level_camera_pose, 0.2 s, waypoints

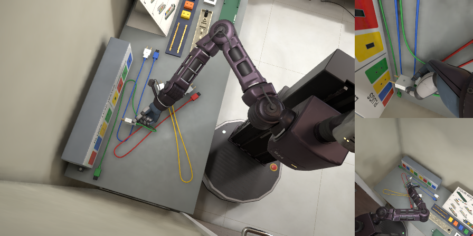R -98 1037 274, -79 0 -62, 0 100 1, 6, tips 14 26 104, 13 51 105, 6 38 53, -9 36 47, -18 35 43. Base. Camera 1915, 6 96 27, 100 -6 0
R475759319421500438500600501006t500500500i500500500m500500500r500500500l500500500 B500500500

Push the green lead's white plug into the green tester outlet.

R468762322421500439500600500000t503528487i506472485m500499500r501499500
